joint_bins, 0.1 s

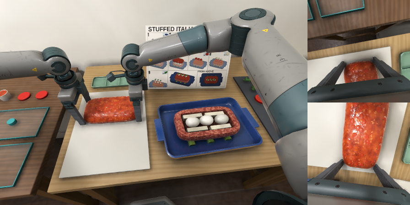R joints 95 16 -106 102 -89 75 -1, 554 -5 22, 0 0 -100, 100 -7 0, 119. L joints 96 44 -108 110 -90 75 -29, 570 233 22, 0 0 -100, 100 -8 0, 113. Torso joints 687. Base. Head -9 49. Camera 132 -11 548, 64 -10 -76, -15 -99 0

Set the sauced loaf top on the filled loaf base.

128 128 128 128 128 128 128 231 128 128 128 128 128 128 128 220 128 128 128 128 128 128
